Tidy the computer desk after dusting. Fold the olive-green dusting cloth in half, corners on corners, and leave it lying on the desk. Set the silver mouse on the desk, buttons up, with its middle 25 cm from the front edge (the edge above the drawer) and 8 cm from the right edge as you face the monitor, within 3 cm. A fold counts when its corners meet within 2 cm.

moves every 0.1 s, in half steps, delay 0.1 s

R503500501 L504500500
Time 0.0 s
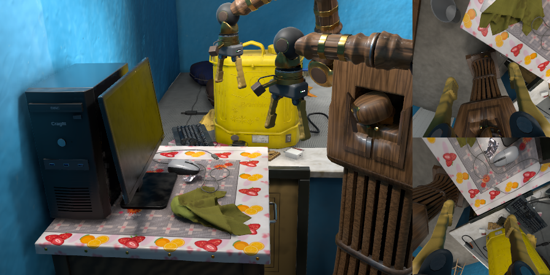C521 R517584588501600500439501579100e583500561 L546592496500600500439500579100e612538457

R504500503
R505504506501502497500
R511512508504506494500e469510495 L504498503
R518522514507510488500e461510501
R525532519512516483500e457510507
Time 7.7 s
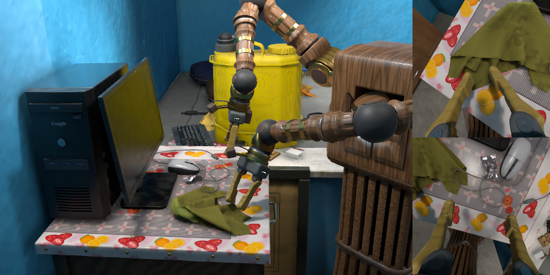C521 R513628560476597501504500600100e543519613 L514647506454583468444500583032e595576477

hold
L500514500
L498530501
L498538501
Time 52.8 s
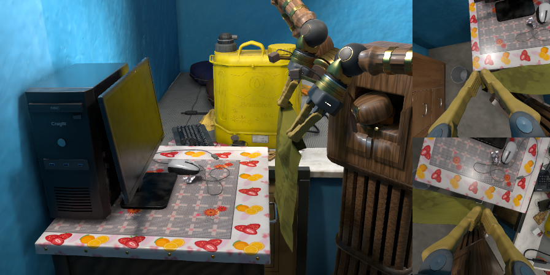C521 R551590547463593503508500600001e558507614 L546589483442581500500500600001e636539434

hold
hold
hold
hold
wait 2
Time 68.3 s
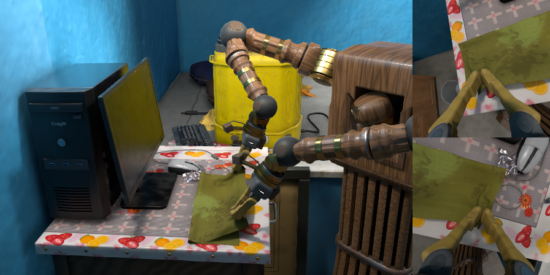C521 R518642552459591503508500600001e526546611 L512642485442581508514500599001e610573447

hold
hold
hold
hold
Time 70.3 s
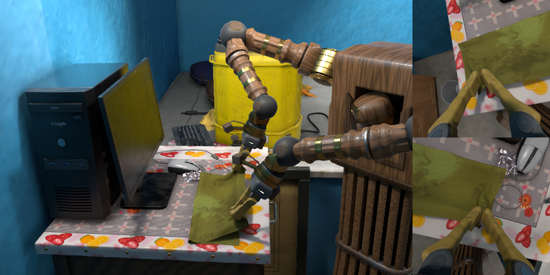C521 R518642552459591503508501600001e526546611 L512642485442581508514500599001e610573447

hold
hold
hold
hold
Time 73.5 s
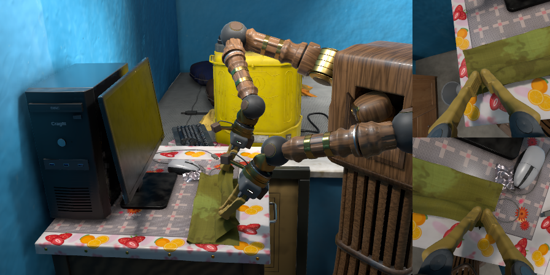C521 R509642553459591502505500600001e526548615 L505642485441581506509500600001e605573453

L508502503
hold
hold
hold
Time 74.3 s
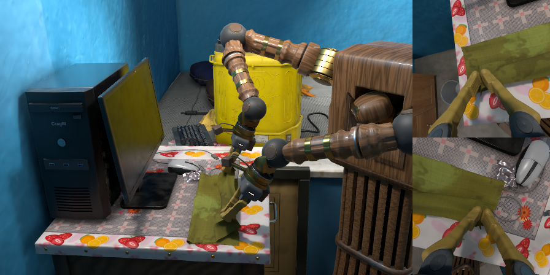C521 R510644553459591502505500600001e526549614 L506643485442581505509500600001e606574453

hold
hold
hold
hold
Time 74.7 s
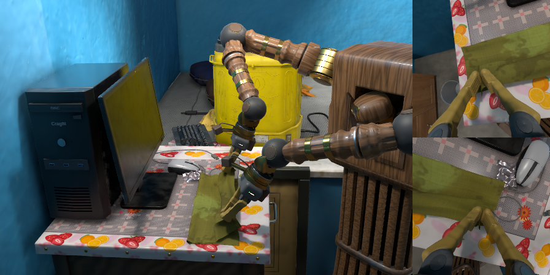C521 R509644553459591502505500600001e526549615 L506643485442581505509500600001e606574453

hold
hold
hold
hold
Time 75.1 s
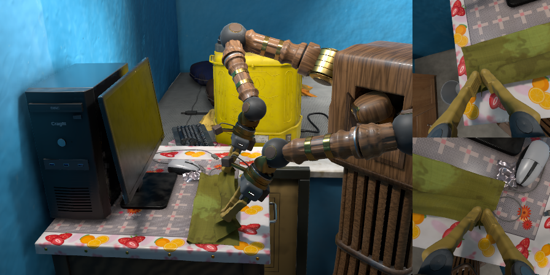C521 R509644553459591502505500600001e526549615 L506643485442581505509500600001e606574453

hold
hold
hold
hold
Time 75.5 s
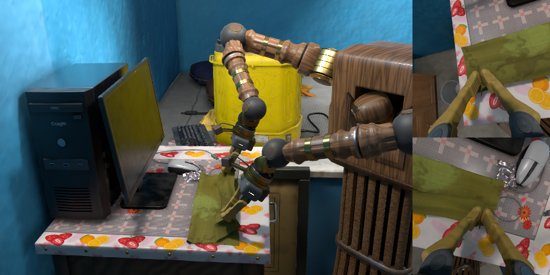C521 R509644553459591502505500600001e526549615 L506643485442581505509500600001e606574453

hold
hold
hold
hold
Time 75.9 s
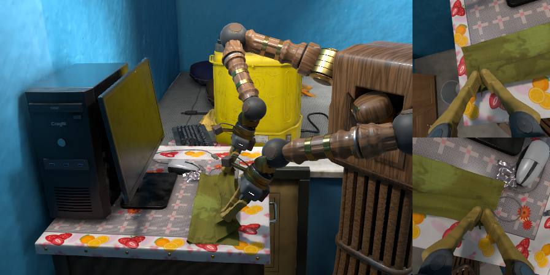C521 R509644553459591502505500600001e526549615 L506643485442581505509500600001e606574453

hold
hold
hold
hold
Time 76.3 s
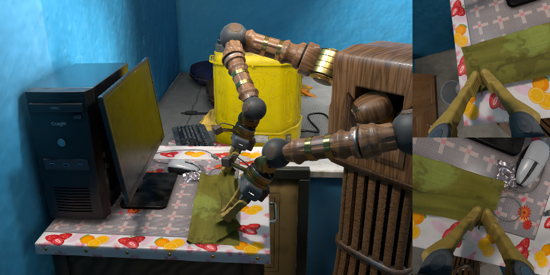C521 R509644553459591502505500600001e526549615 L506643485442581505509500600001e606574453

hold
hold
hold
hold
hold
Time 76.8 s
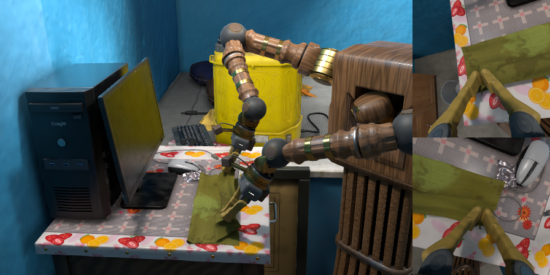C521 R509644553459591502505500600001e526549615 L506643485442581505509500600001e606574453

hold
hold
hold
hold
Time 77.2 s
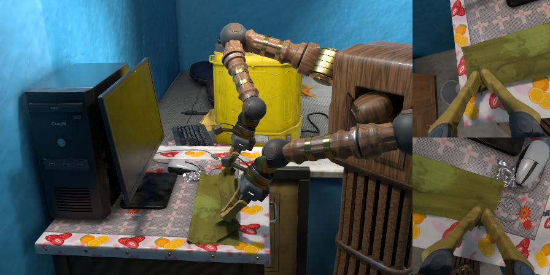C521 R509644553459591502505500600001e526549615 L506643485442581505509500600001e606574453

hold
hold
hold
hold
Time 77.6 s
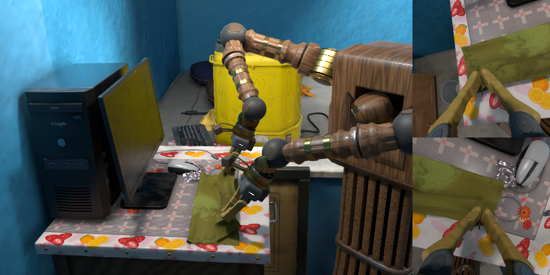C521 R509644553459591502505500600001e526549615 L506643485442581505509500600001e606574453

hold
hold
hold
hold
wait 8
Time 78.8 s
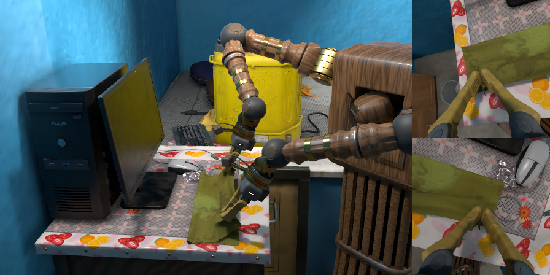C521 R509644553459591502505500600001e526549615 L506643485442581505509500600001e606574453

hold
hold
hold
hold
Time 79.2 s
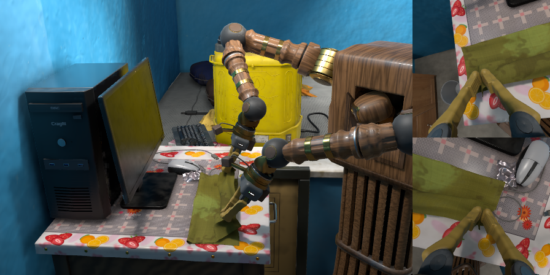C521 R509644553459591502505500600001e526549615 L506643485442581505509500600001e606574453

hold
hold
hold
hold
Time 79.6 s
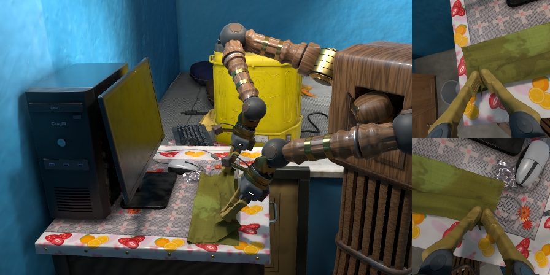C521 R509644553459591502505500600001e526549615 L506643485442581505509500600001e606574453

hold
hold
hold
hold
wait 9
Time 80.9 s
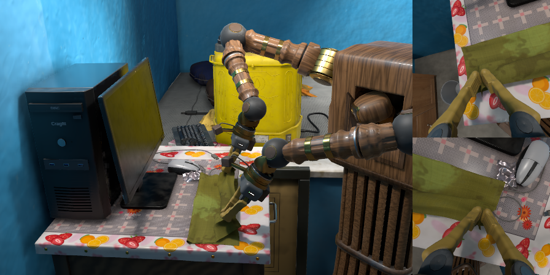C521 R509644553459591502505500600001e526549615 L506643485442581505509500600001e606574453

hold
hold
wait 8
R501494502 L505494502
R496472502 L499472503
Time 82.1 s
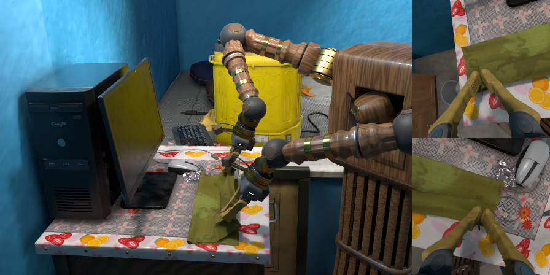C521 R509644553459591502505500600001e526548615 L506643485442581505509500600001e606574453

R491444500 L492442502499500503500e494500510
R484414499 L486412502
R481392498 L483392501500500504500
R480380496502502499500 L483380501500500504500
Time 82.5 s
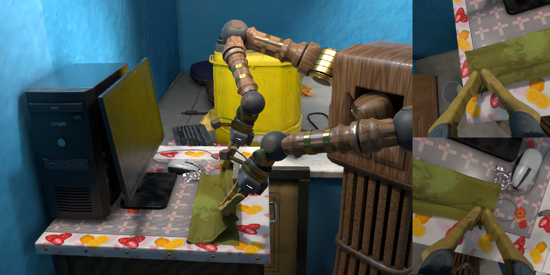C521 R508637552459591502505501600001e528546617 L504637484441581505509500600001e606571453

R485376496e520456506 L486376502500500504500
R496376497501502497500 L495374503
R509376500501502497500 L506374504
R522378500500502496500 L520376504501500502500
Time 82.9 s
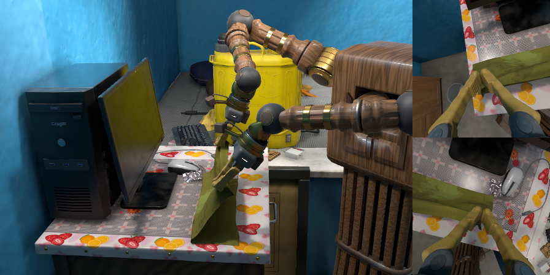C521 R505618551460591502506500600001e533539622 L501618484440579505509500600001e606562454

R533380500500504496500 L529378506
R547388500500504496500e522456485 L540388505
R557398499502504495500e519458480 L551398505
R571412500502504495500e517460476 L562412504
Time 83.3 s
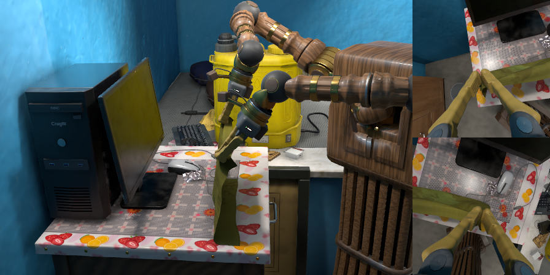C521 R509600551462592502507501600001e538532626 L504599485439579506509500600001e609552452

R581424499502506495500 L572422501
R590436497499506494500 L578434501
R593446496499506494500e508466465 L581444499499498498500
R595462495e498478463 L585462497
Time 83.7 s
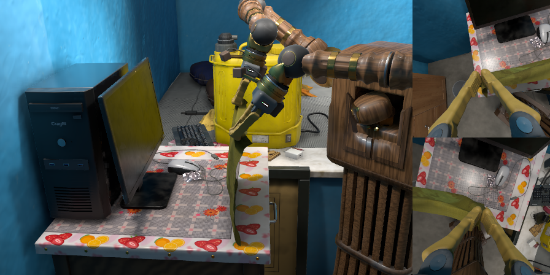C521 R520587550464593503510500600001e543526626 L514586485439579506509500600001e617544447

R594476493500504496500e495478456 L589476495498496496500
R596490492501504493500e493480452 L590490495500496496500
R598498491e488484448 L592496494500496496500
R593506491e488486446 L586506494500496496500
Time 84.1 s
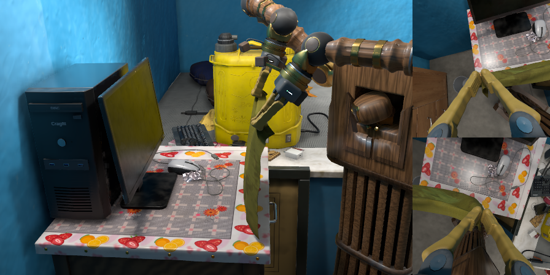C521 R536582549467594504512500599001e545521622 L529581483439579504507500600001e628538440

R582516492500502496500 L577516494
R565528493 L560528496500498496500
R549538496 L546538498
R530538499498500496500 L529538500
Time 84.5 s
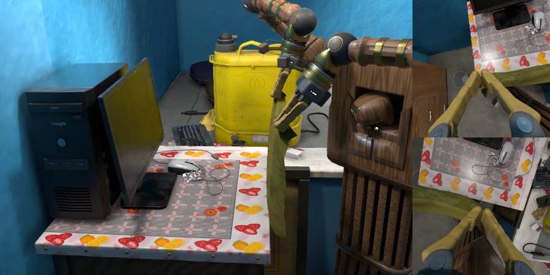C521 R547584547468595505513500599001e545519618 L539583482440580503505500600001e634538436

R518532500 L519534502
R512520501
L506510504
hold
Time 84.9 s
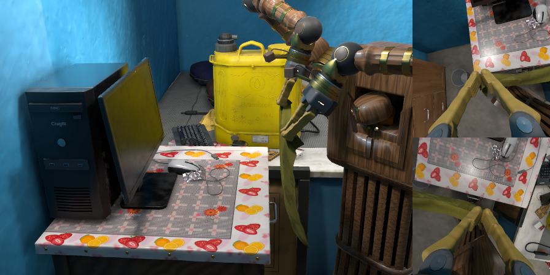C521 R551590547469595504513500599001e545518615 L543589482441581503505500600001e636540434

hold
R503498501
hold
hold
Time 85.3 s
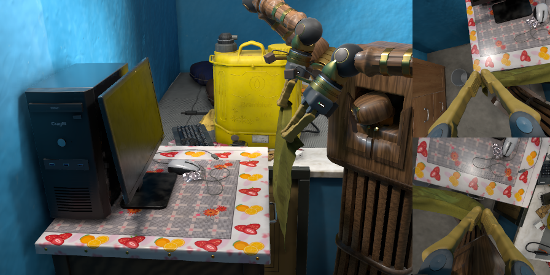C521 R551590547469595504513500599001e545518615 L543589482441581503505500600001e636540434

hold
R504498500
R504496500
hold
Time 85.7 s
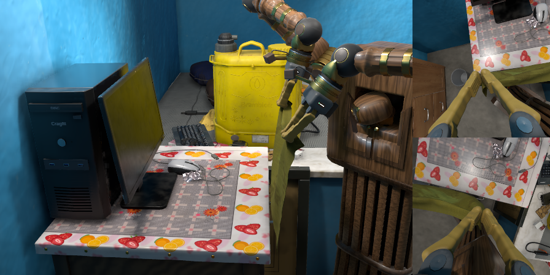C521 R551590547470595504513500599001e544518615 L543589482442581503505500600001e636540434

hold
hold
hold
hold
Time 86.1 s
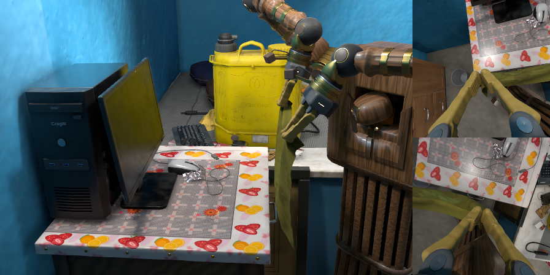C521 R551590547470595504513500599001e545518615 L543589482442581503505500600001e635540434

hold
hold
hold
hold
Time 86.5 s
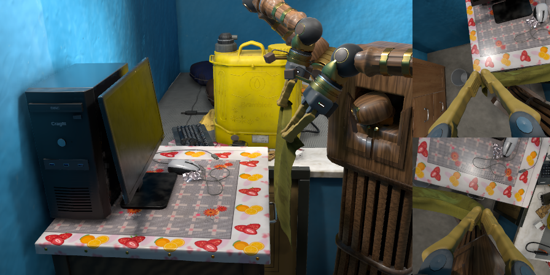C521 R551590547469595504513500599001e545518615 L543589482442581503505500600001e635540434

hold
hold
hold
hold
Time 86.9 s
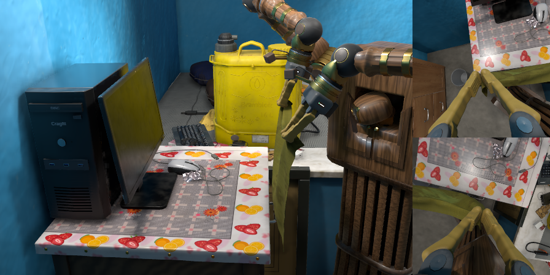C521 R551590547469595504513500599001e545518615 L543589482442581503505500600001e635540434

hold
hold
hold
hold
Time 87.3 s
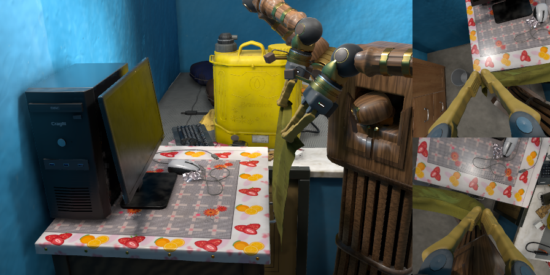C521 R551590547469595504513500599001e545518615 L543589482442581503505500600001e635540434

hold
hold
hold
R487504504501500502500 L485504505501500502500
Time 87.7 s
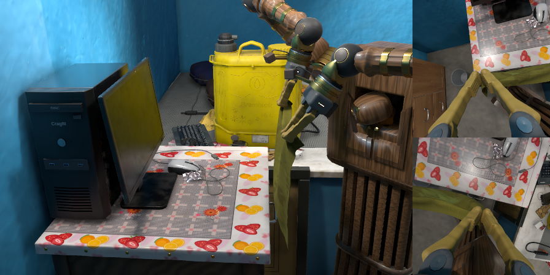C521 R551590547469595504513500599001e545518615 L543589482442581503505500600001e635540434

R466510507501500506500 L465510506500500504500
R443516510502500508500e469532499 L442516508
R428520512501500511500e464540504 L427520510501500506500
R420520514501500511500 L419522512500500509500
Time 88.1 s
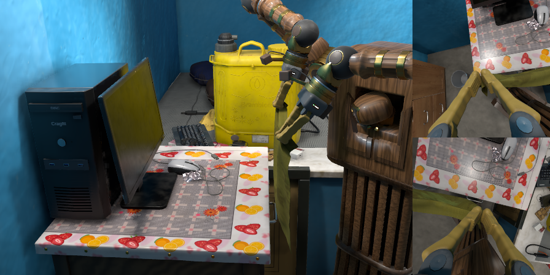C521 R545592547467594505513500599001e542521617 L537591482440580503505500600001e630542437

R417522515502500513500 L417522513500500509500e431548531
R417520515502500513500 L417522513500500509500
R418518515502500513500 L417518513501500511500
R420514514502500513500 L419516512501502511500
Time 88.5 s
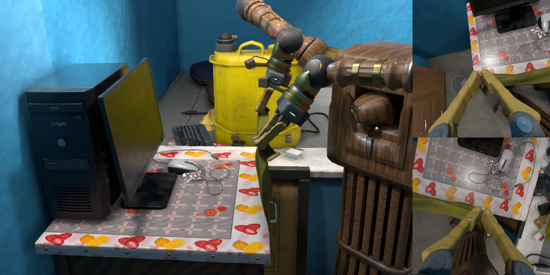C521 R534595549462592505513500599001e540526620 L525594484438578503505500600001e623545440

R420512514502500513500 L422512513502502513500
R420510514502500513500 L422510513500504513500
R422510513502500513500 L425510514500504513500
R426508511501500511500 L428510512499504512500
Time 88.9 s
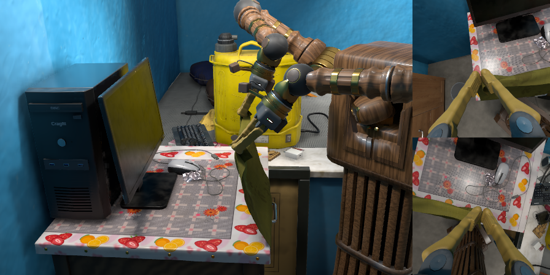C521 R521597551457590506513499599001e538530623 L512597485434575505506499600001e616550446

R432508510501500511500e480524490 L434508511501502511500
R445506511500500509500e481520487 L447506510
R460504508 L462504509501502506500
R477500507500500504500
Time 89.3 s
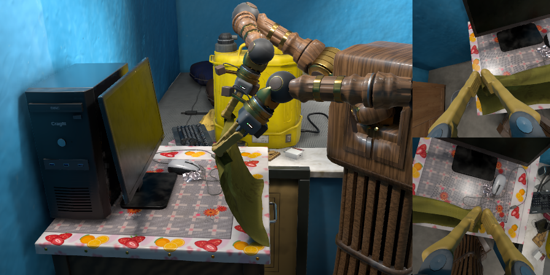C521 R509599553452588507513500599001e536534625 L501598487430571506508500600001e609554452

hold
L502498504499500503500
hold
hold
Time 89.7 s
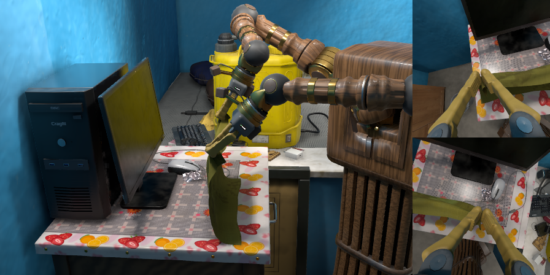C521 R506599553451587507513500599001e536535626 L498599487429570506509500600001e608555453

hold
hold
hold
hold
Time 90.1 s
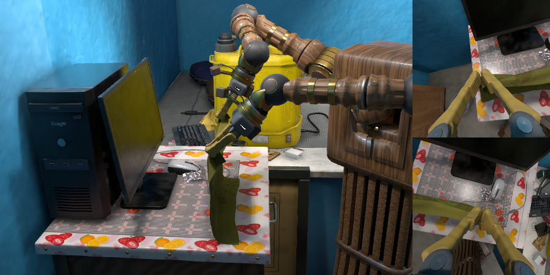C521 R506599553451587507513500599001e536535626 L498599488429570506509500600001e608555453

hold
hold
hold
hold
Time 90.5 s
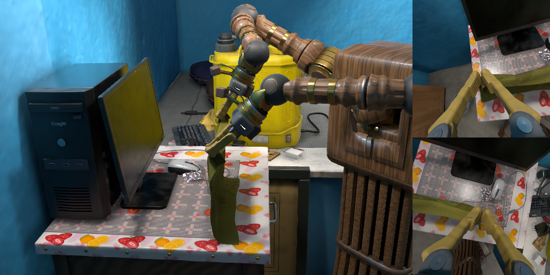C521 R506599553451587507513500599001e536535626 L498599488429570506509500600001e608555454

hold
hold
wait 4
R520498499499502498500 L518498500499500498500
R537498498498502496500 L533500500500500496500
